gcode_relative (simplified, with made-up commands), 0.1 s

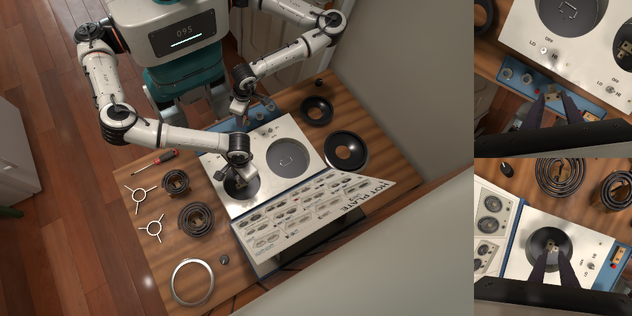R 516 -19 879, 0 0 -100, -98 -21 0, 26. L 312 103 867, -1 -1 -100, 63 -78 0, 41. Base. Camera 789 -158 1809, -34 16 -93, 47 88 -1

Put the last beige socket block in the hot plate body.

T1 G91 G1 X-14.6 Y-4.8 Z5.1 A0.4 B0.2 C8.0 S23.4
T2 G91 G1 X13.0 Y4.3 Z6.6 A0.3 B0.1 C7.8 S35.0
